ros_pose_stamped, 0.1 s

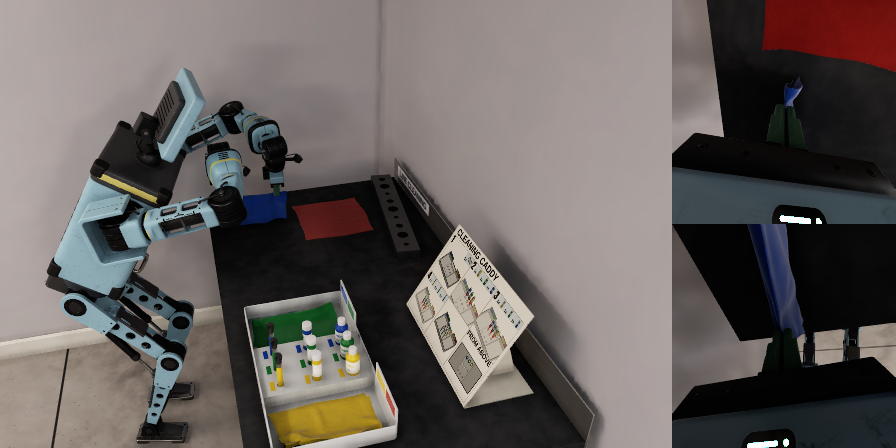R 342 106 127, -4 28 -96, 11 -95 -28, 2. L 525 128 128, -4 27 -96, 11 -95 -28, 2. Base. Camera 648 -1870 1216, 4 85 -53, 100 -6 -2
right_pose: {position: {x: 0.3419, y: 0.1057, z: 0.1270}, orientation: {x: -0.988, y: -0.059, z: 0.012, w: 0.141}}
right_gripper: {position: 0.0024}
left_pose: {position: {x: 0.5254, y: 0.1282, z: 0.1281}, orientation: {x: -0.988, y: -0.058, z: 0.012, w: 0.139}}
left_gripper: {position: 0.0020}
base: {forward: 0.0000, left: 0.0000, turn_left: 0.000}

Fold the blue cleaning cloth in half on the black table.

right_pose: {position: {x: 0.3438, y: 0.0875, z: 0.1190}, orientation: {x: -0.988, y: -0.059, z: 0.011, w: 0.143}}
right_gripper: {position: 0.0032}
left_pose: {position: {x: 0.5272, y: 0.1100, z: 0.1201}, orientation: {x: -0.988, y: -0.058, z: 0.011, w: 0.140}}
left_gripper: {position: 0.0029}
